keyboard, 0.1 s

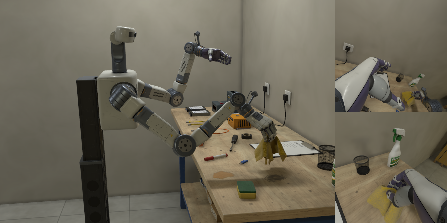R 453 483 1536, 39 89 23, 59 -5 -81, 0, tips 17 45 121, 22 60 126, 4 59 125, -12 63 121, -28 56 109. L 289 161 1975, 24 39 -89, -97 3 -24, 96, tips 15 12 123, 21 -106 124, 4 -106 125, -13 -107 122, -28 -104 102. Base. Camera 1543, -1 22 97, 100 3 0

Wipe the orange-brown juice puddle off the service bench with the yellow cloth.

-
